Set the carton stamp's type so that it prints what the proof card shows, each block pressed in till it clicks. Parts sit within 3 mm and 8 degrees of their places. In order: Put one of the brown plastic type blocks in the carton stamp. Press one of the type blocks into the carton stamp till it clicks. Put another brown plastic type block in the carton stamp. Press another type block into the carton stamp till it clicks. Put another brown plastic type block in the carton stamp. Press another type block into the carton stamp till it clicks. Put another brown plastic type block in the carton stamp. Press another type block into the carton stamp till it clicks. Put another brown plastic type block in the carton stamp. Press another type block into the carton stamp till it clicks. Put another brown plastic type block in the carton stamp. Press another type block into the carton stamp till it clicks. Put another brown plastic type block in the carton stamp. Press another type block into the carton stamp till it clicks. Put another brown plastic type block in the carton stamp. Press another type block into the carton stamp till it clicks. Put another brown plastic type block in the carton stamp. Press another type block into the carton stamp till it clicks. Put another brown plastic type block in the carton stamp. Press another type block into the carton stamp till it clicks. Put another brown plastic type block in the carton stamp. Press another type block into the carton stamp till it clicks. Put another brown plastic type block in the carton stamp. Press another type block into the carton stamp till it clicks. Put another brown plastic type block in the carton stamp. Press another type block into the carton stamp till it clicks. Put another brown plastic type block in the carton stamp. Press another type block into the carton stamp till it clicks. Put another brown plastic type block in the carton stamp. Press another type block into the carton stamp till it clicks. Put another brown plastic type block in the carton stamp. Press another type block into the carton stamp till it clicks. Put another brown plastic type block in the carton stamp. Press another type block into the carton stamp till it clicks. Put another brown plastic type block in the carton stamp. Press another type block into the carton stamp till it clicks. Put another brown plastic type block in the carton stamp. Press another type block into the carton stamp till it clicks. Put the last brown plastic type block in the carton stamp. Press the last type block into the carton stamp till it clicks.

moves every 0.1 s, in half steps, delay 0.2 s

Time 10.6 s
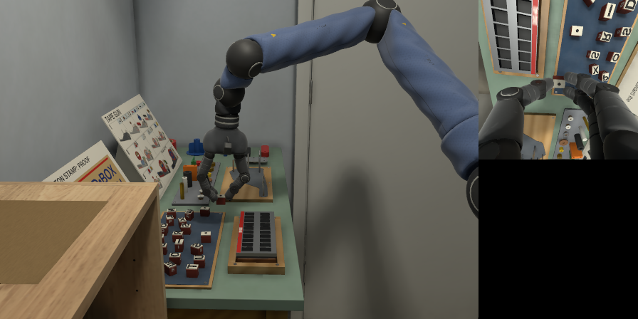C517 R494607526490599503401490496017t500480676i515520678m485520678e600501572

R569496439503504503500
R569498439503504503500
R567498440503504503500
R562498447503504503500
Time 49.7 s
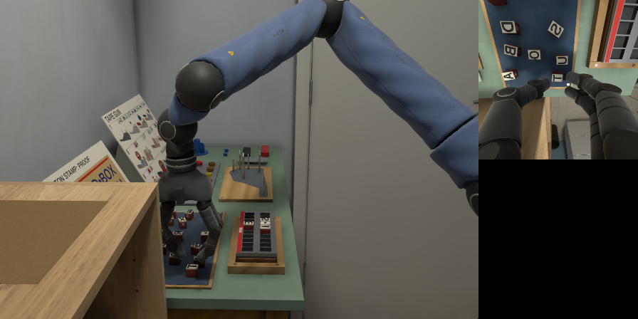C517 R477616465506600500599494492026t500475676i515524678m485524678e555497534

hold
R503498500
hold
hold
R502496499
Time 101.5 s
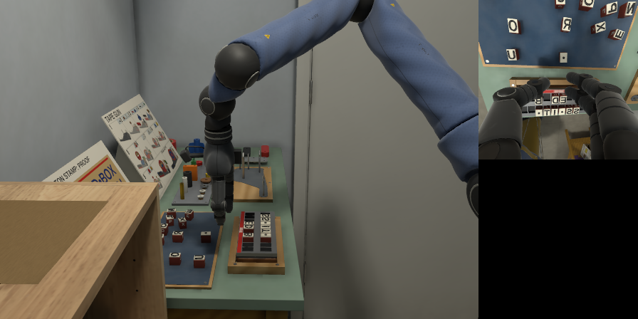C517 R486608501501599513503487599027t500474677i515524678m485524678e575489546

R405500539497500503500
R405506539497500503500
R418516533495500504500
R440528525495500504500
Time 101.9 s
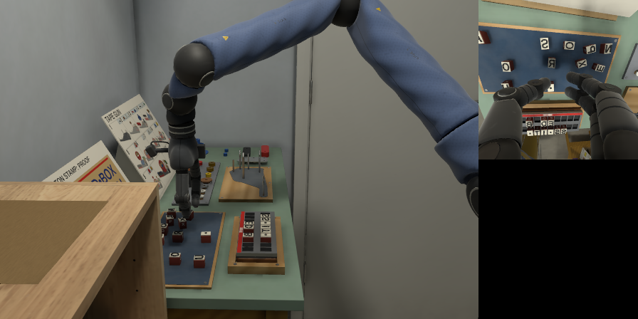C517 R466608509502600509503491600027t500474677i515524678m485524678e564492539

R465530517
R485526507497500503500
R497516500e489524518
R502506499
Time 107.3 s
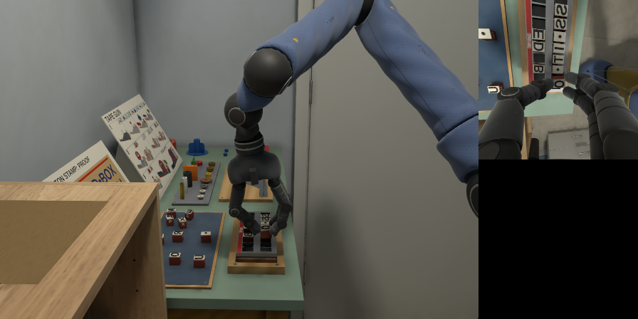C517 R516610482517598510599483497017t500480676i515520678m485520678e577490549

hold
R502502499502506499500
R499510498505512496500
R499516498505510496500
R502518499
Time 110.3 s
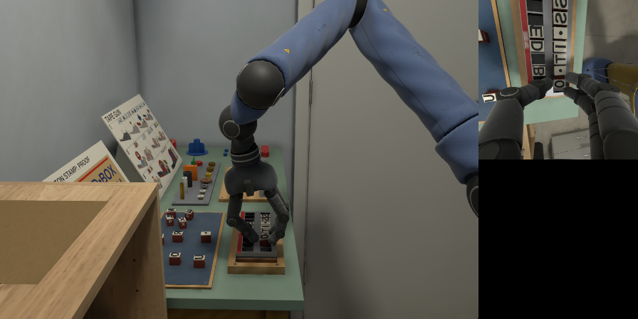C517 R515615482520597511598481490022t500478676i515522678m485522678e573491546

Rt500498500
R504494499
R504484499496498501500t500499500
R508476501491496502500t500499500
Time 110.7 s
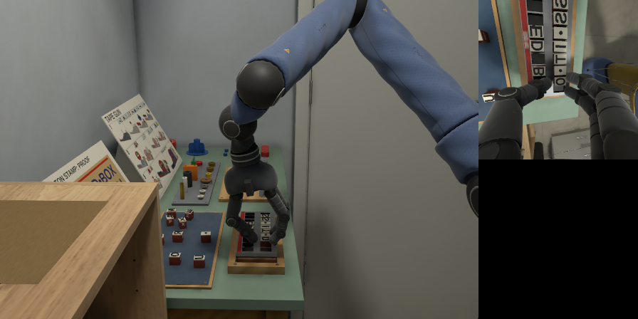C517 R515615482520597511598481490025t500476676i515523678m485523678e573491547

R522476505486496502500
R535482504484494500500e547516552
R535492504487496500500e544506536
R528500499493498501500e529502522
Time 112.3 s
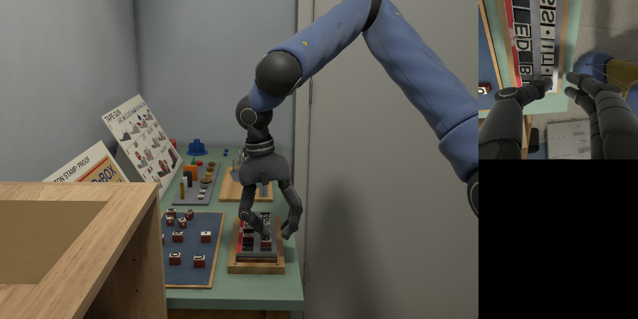C517 R522612482517598499598483497024t500476677i515523678m485523678e585494558

R440474482500496503500t500501499
R415482478501496504500t500505498
R400492478501494504500
R396496476500494506500t500503499e432498442
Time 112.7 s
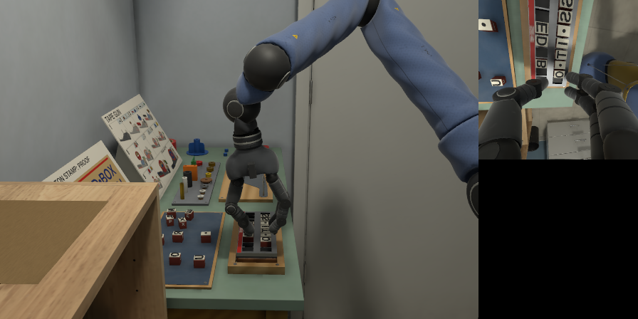C517 R510608480516599500599484500029t500472678i515523678m485523678e579489549

R394496474500496506500e425522461
R396496476501496507500e428526459
R394498477501496507500e436514444
R394496474499494508500e438510440
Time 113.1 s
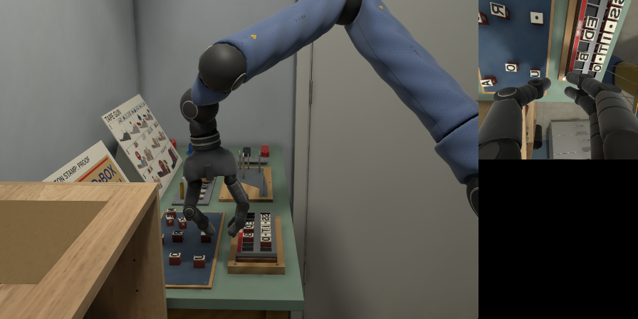C517 R487608475514599500599486504026t500475677i515523678m485523678e564491537

R396496476499494508500e430528452
R397502478501496507500e430534452
R401514479500496506500
R423524481501494507500e448534463
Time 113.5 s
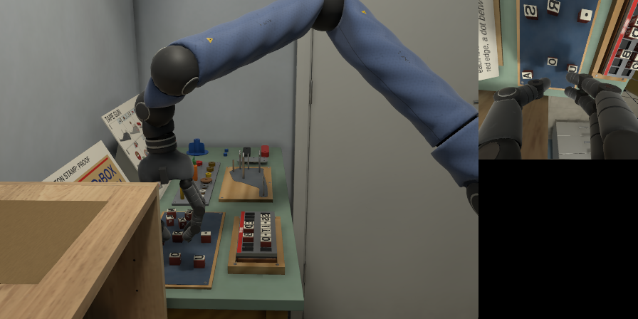C517 R464608470510599501599490508026t500475677i515523678m485523678e550494524

R453530488499494508500e456548498
R478526495e472542516
R494518500500498506500
R500508497
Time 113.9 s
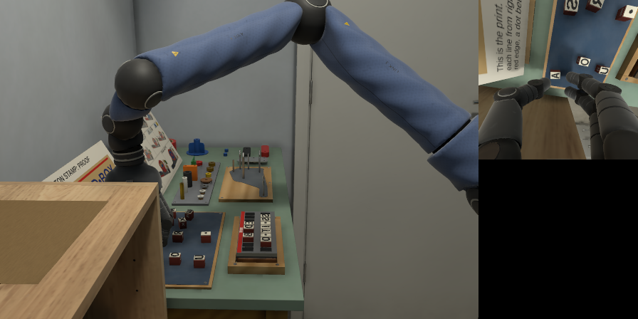C517 R451615467507600501599493512026t500475677i515523678m485523678e542501520

R503504497
hold
hold
hold
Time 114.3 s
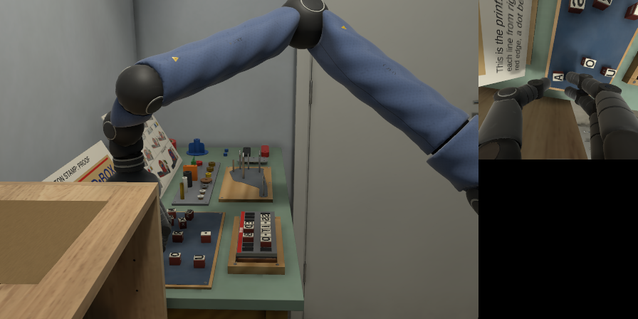C517 R451617467506600501599494512026t500475677i515523678m485523678e541502521

hold
hold
R500512500
R500528500
R501530502
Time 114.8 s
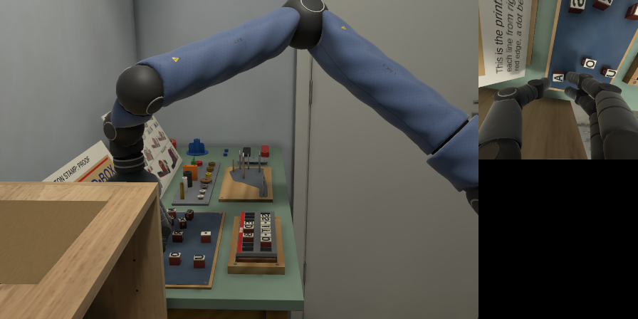C517 R451617467505600501599494512026t500475677i515523678m485523678e541502521

R503520500
R503508500
R502502499
R502500499
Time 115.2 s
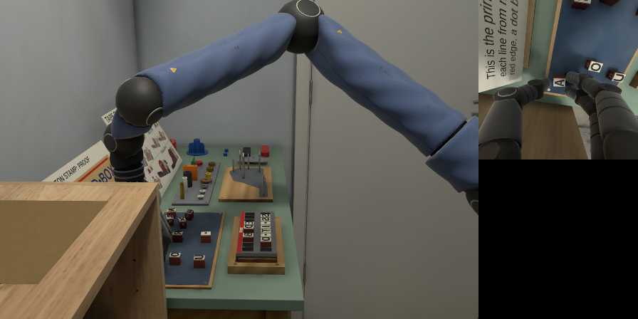C517 R451623467506600501599494512026t500475677i515523678m485523678e539505522

hold
Rt500505500i500496500m500496500
Rt500506500i500495500m500495500
Rt500506500i500495500m500495500
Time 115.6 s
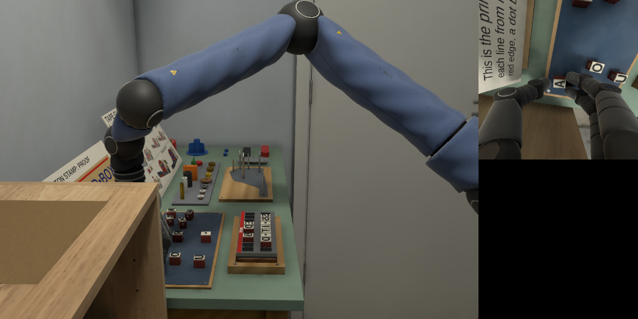C517 R451624467506600501599494512026t500475677i515523678m485523678e539505522

Rt500502499i500499499m500499499
Rt500504498i500498499m500498499
Rt500507497i500495498m500495498
Rt500507497
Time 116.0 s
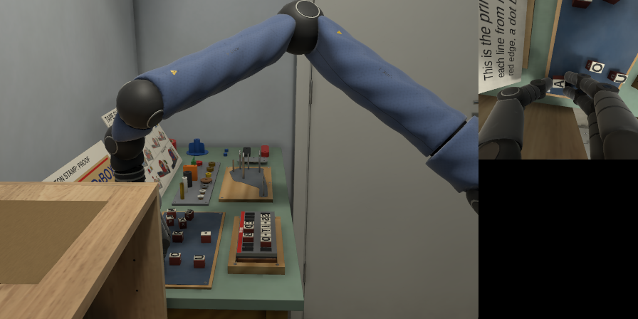C517 R451623467506600501599494512019t500479677i515521678m485521678e539505522

Rt500507497i500494498m500494498
Ri500494498m500494498
hold
hold
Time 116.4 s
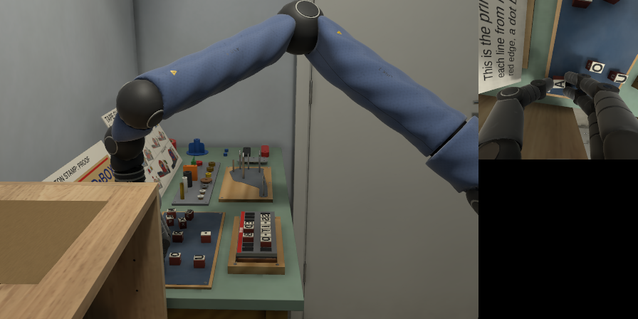C517 R451623467506600501599494512017t500480676i515520678m485520678e539505522

R503484500
R503468500
R507448502
R515436508499502498500
R538438526497504497500e530484527
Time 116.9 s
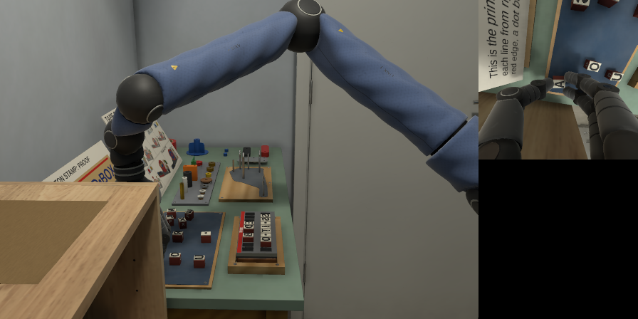C517 R451618468505600501599495512017t500480676i515520678m485520678e541502522

R559448544497504497500e541490552
R573468558499504496500e547500570
R579484562498504494500e549502573
R580496560498504494500e559490560
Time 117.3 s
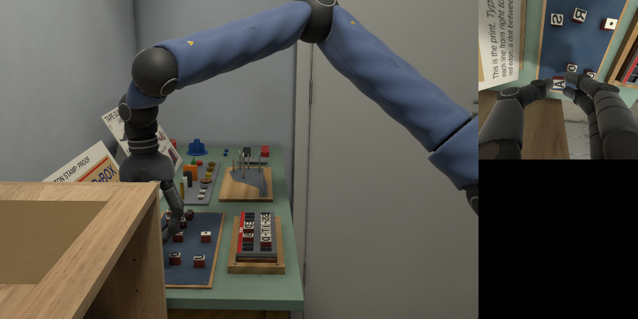C517 R462607476507600499599493509017t500480676i515520678m485520678e551499533

R582498562499504496500e563490559
R582496562499504496500e565488555
R580496563498504494500e567488551
R583498563498506494500e566500556
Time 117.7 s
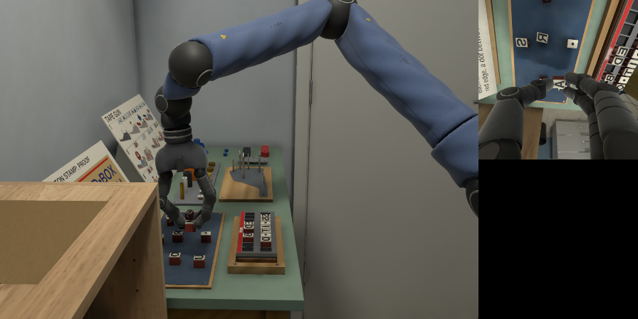C517 R478607489509600496599491507017t500480676i515520678m485520678e566497547

R582498562498506494500e568500552
R580498563499504496500e572492541
R580498563499504496500e572492538
R582498562499504496500e577484529
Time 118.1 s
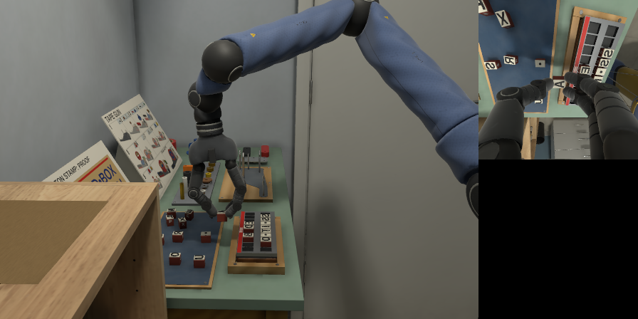C517 R495607503512599494599488503017t500480676i515520678m485520678e583496559

R579498562498504494500e575486526
R569498554498504494500e562500529
R555502543499504496500e543512529
R536506527500504494500e522512520
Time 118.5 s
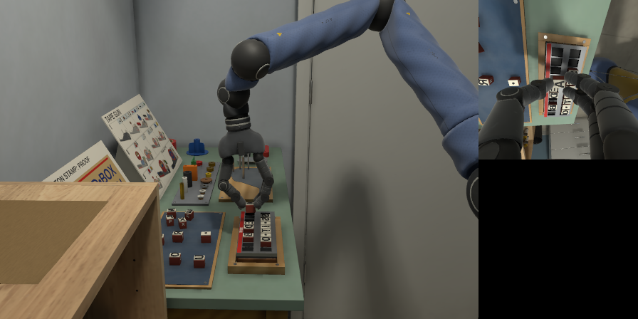C517 R511607516514599491599486500017t500480676i515520678m485520678e600495567

R520506514
R510504505
R506502500
hold
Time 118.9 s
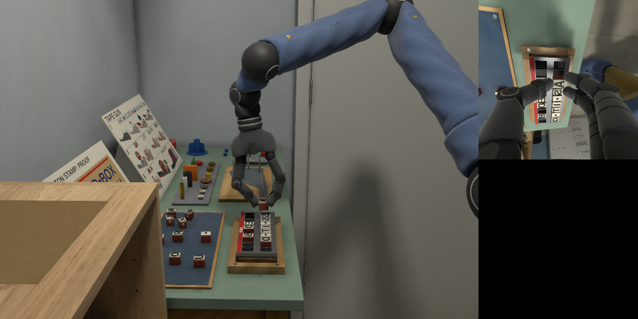C517 R516609520516598490599484498017t500480676i515520678m485520678e604496570

hold
hold
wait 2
R503502500499502496500
R506508500499504493500
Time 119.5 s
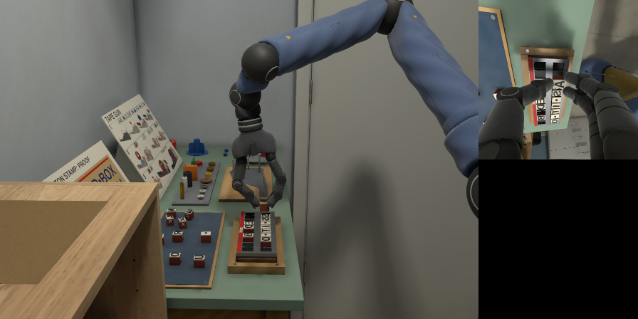C517 R517609520516598490599483498017t500480676i515520678m485520678e604496570

R504516499
R502518499
R502514499t500506499i500493498m500493498
R503508500
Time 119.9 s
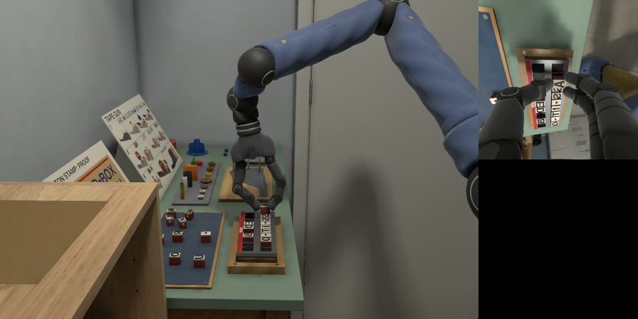C517 R517613520520598490598480497017t500480676i515520678m485520678e601498570

R501504502500500500500
R498500501
R498500501
hold
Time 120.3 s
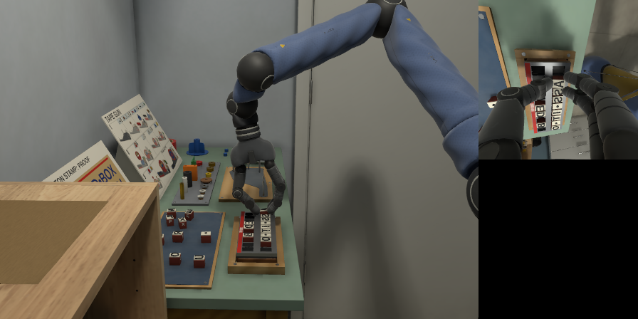C517 R517615521520597490598480497017t500479677i515519678m485519678e600498570

R502500499
hold
hold
hold
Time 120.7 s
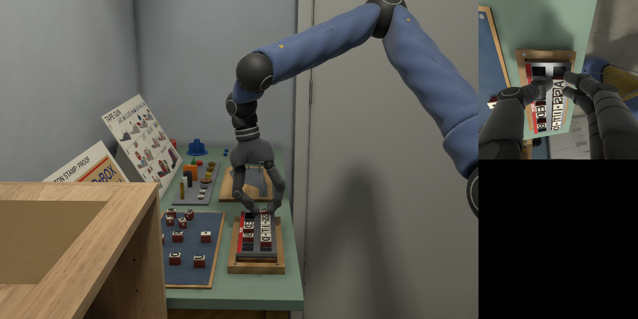C517 R517615521520597489598480497017t500480677i515519678m485519678e600499570

R502496499
hold
hold
hold
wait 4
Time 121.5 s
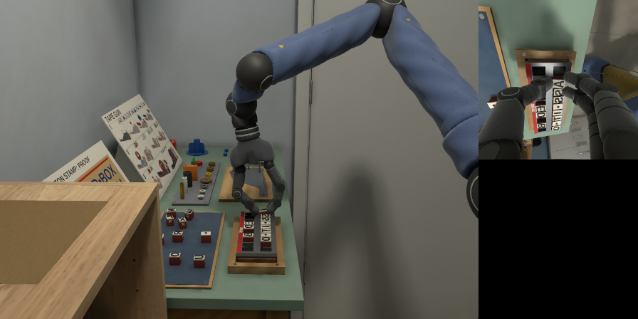C517 R517615521520597490598480497018t500479677i515520678m485520678e600499570

Rt500505498i500496499m500496499
Rt500501500i500499500m500499500
Rt500499500i500501500m500501500
Rt500498500i500502500m500502500
Rt500497500i500503500m500503500
Rt500497500m500503500
Rt500497500m500502500
hold
R504494499
